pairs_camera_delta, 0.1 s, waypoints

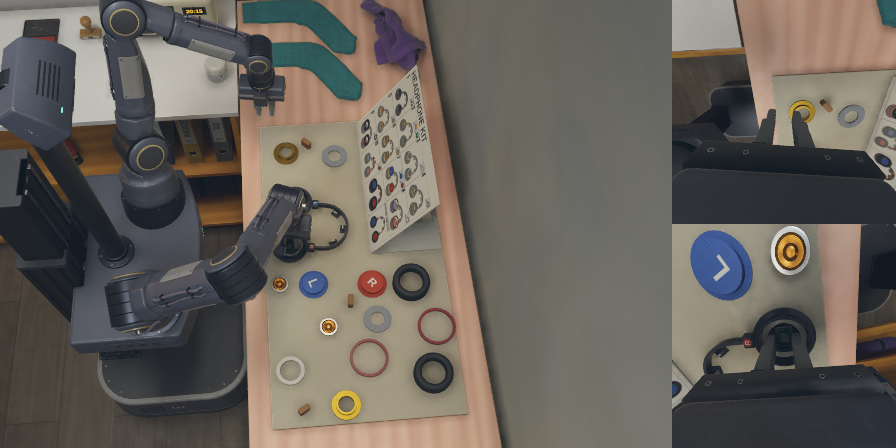R -116 48 1835, -1 45 89, -100 -7 3, 22. L -183 -295 1892, -1 45 90, 100 6 -2, 23. Base. Camera 1706, 1 -45 -90

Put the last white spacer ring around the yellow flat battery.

R: position x=+1 y=+2 z=-28 rotation rx=-0.1 ry=+0.8 rz=-0.5 | L: position x=+0 y=+0 z=-1 | base forward=+0 left=+0 turn_left=+0.1
